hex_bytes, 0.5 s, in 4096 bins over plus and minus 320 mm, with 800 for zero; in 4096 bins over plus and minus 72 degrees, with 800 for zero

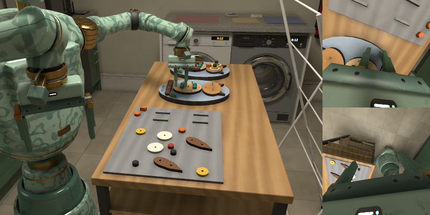R -207 327 513, 0 100 0, -94 0 -35, 110. L 75 499 1198, -3 98 -18, -100 -2 4, 30. Base. Camera 594, -1 45 89, 100 2 0

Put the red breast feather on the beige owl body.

800800800800800800000B5686F89A8457A557FBA3800800800
